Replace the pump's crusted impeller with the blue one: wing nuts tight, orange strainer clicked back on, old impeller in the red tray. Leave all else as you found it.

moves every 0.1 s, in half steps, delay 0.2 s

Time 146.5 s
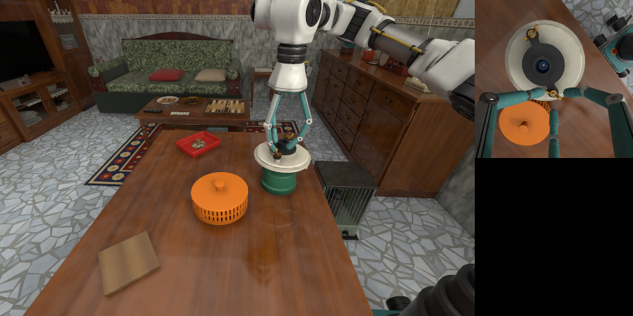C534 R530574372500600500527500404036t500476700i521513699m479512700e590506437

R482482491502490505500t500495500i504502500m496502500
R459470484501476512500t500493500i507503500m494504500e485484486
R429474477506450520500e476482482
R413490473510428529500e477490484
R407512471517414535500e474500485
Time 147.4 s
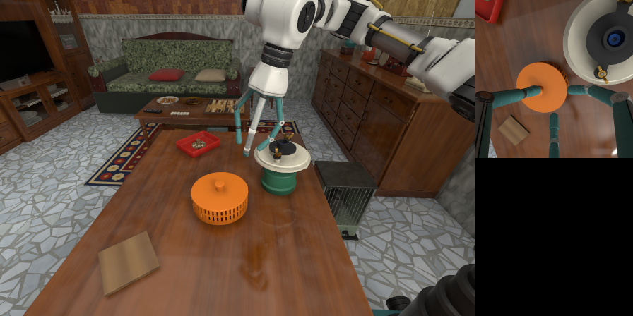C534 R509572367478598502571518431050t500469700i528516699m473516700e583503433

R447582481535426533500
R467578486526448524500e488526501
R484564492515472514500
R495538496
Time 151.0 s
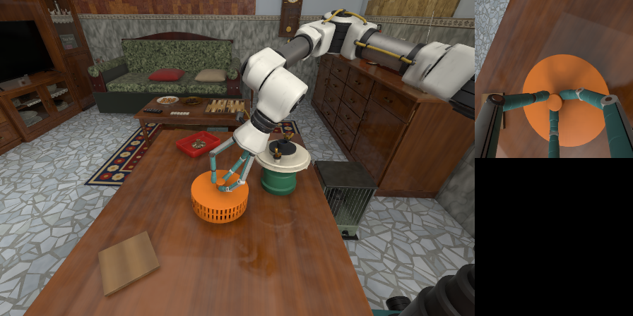C534 R490598363450587503586550495019t500486699i514509699m486509699e576513431

R518364504e537460511
R519364507e536462508
R518368504500502500500
R516388503
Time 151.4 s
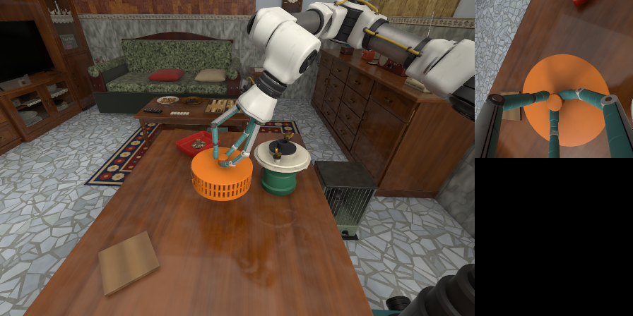C534 R492576364450586503586550494018t500486699i514508699m486509699e581505432

R513412502
R509450500
R505476498i474486488m527483488
hold
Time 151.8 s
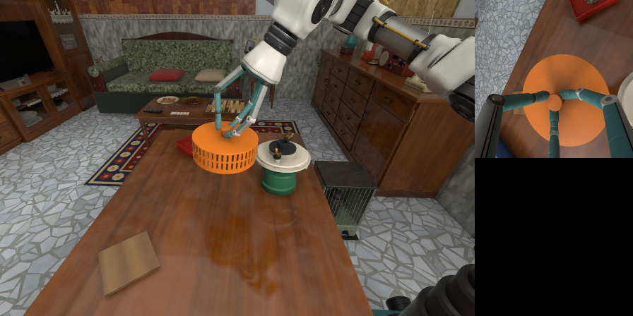C534 R495558365450586504586550493018t500486699i514508699m486509699e585500433

hold
hold
R528492511500502500500
R555488524501506498500
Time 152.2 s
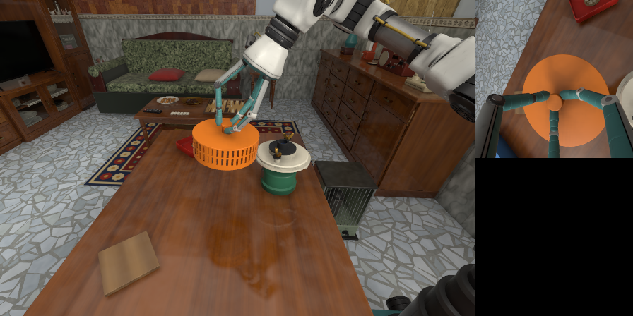C534 R495557365450587504586550493018t500486699i514509699m486508699e586499432

R585486539499512497500
R603488545498518495500e573522542
R612494550497522492500e577528542
R613496550497524492500e578534540
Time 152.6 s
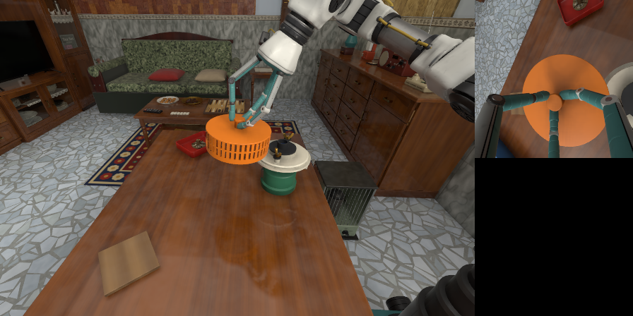C534 R505555371451587506586549489018t500486699i514509699m486508699e591501436

R610500549497522492500e576542537
R601504544499520493500m528484487e572546535
R583508536499514493500e562544528
R563514526500508496500
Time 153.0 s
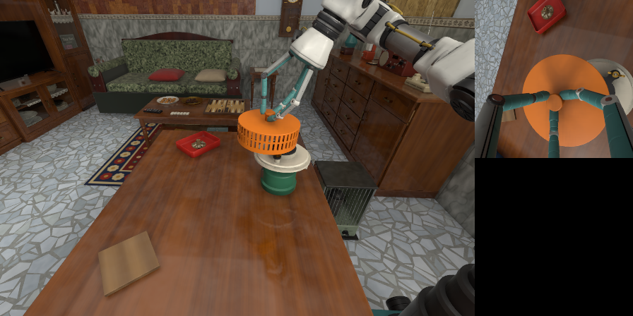C534 R524555380456589510586546476018t500486699i514509699m486508699e605506443

R538530514
R520546505501502498500
R507556499
R502554496
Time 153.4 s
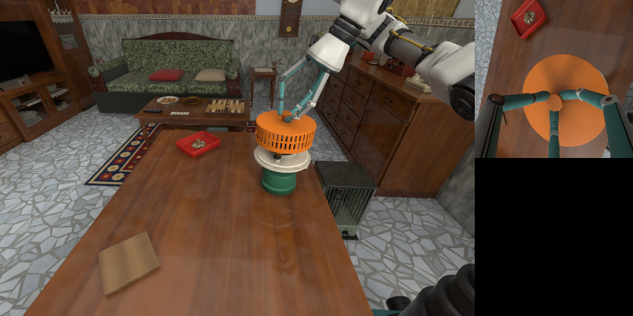C534 R535559385458590512585544472018t500486699i514509699m486509699e614513447

R501536498
R502516496
hold
hold
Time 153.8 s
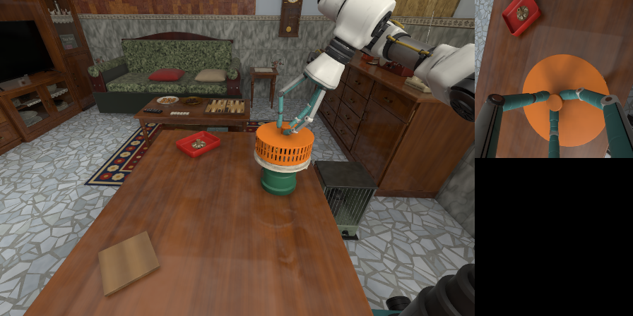C534 R535568385458590512586543472018t500486699i514509699m486509699e615516448

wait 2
R501500498
R501506498
R501508498
R503510499
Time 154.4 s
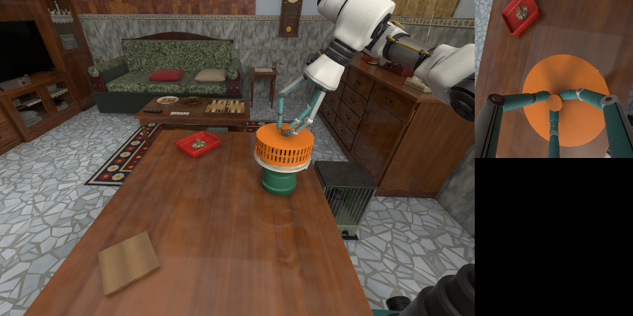C534 R535569385459590512586543472018t500486699i514509699m486509699e615517448

R502508496
R502510496t500518494i473486488m528485487
R502508496
R502510496
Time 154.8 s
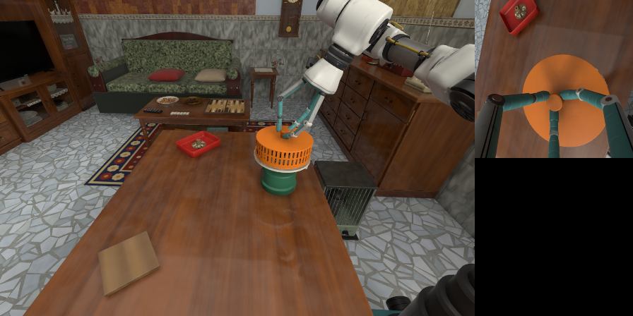C534 R535571385459590512586543471018t500486699i514509699m486509699e615517448

R501514498
R501516498
R501520498
R500522500i473490489m527488489
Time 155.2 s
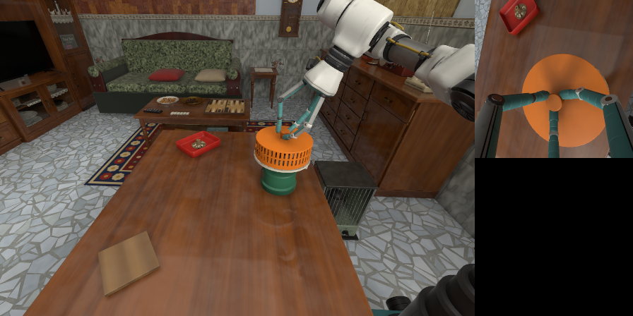C534 R535572385458590512585544471018t500485699i514507698m486508699e615518448

R500522500
R500526500t500522492i475489491m526488491
R498528499
R499530502
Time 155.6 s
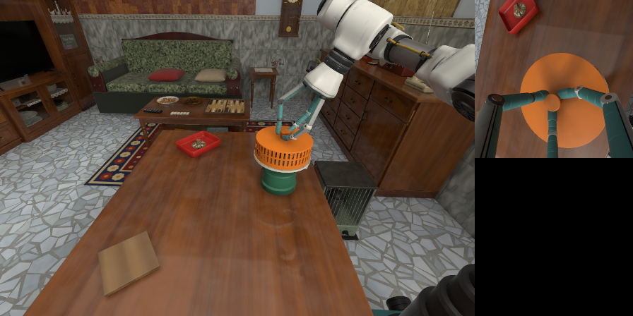C534 R535573385458590512585544472017t500484700i514504697m486505697e615519448

R497528501
R498500499500500500500
hold
R497500501
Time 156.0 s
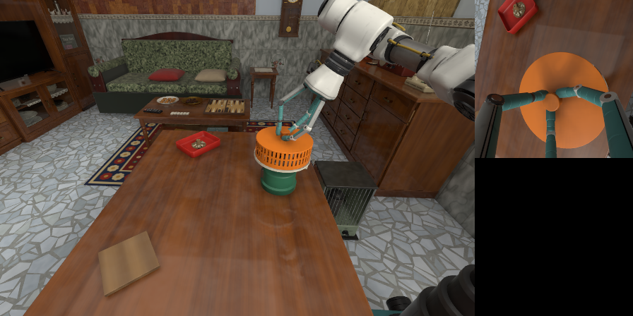C534 R536574385458590512585544471017t500484700i515501696m486502696e616519449

Rt500521492i475490491m525489490
hold
hold
R501496498
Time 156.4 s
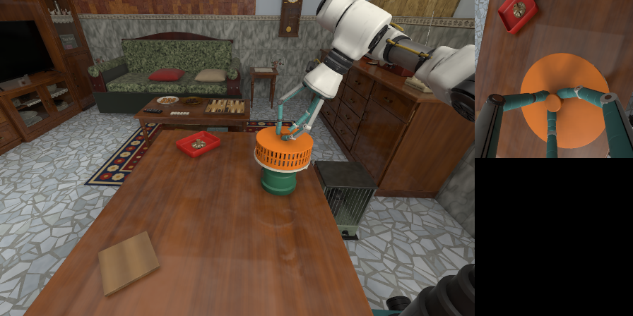C534 R535573385458590512585544471016t500486699i514504697m486504698e615519449

R501488498
R501488498500500500500t500519492i474488490m527488489
hold
R504490497
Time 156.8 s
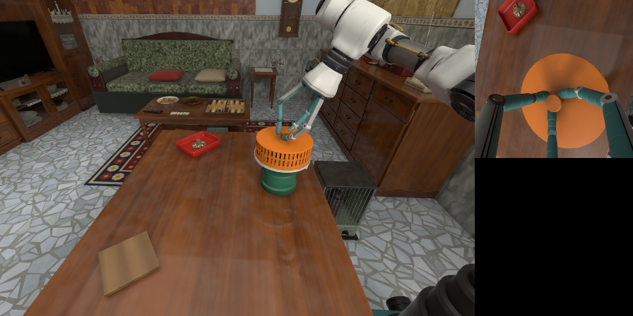C534 R535573385458590512585543471016t500486699i514504697m486504698e615519448

hold
hold
R504496497500500500500t500517494i474486489m527486488
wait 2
Rm528486488
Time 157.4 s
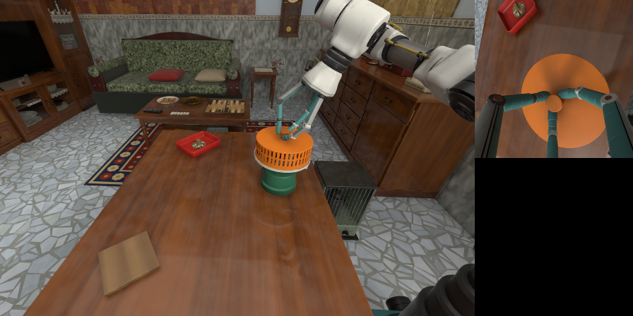C534 R535573385459590512586543471016t500487699i514505698m486505698e615519448

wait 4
Rt500512496i481490493m520490492
Rt500504499i494497498m506497498
Rt500499500i501500500m499500500
R501498498t500499500i501501500m499501500
R502498496500500500500t500498500i501501500m499501500
Rt500498500i502501500m499501500
Rt500492499i505504500m495504500
Rt500492500i507506501m494505501
